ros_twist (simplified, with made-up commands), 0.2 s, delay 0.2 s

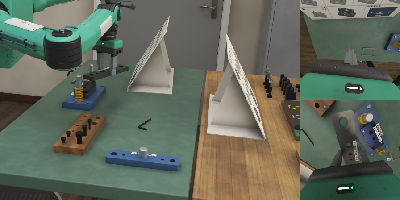R 486 -147 139, 0 0 -100, -80 60 0, 50. L 482 263 182, 0 0 -100, -29 -96 0, 0. Base. Camera 589 -1694 582, 4 94 -34, 100 -2 5

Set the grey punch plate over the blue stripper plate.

right_twist: {linear: {x: -0.130, y: 0.088, z: 0.073}, angular: {x: 0.00, y: 0.00, z: 0.70}}
right_gripper: {position: 0.040}
left_twist: {linear: {x: 0.000, y: 0.000, z: 0.000}, angular: {x: 0.00, y: 0.00, z: 0.00}}
left_gripper: {position: 0.000}
cmd_vel: {linear: {x: 0.000, y: 0.000}, angular: {z: 0.00}}
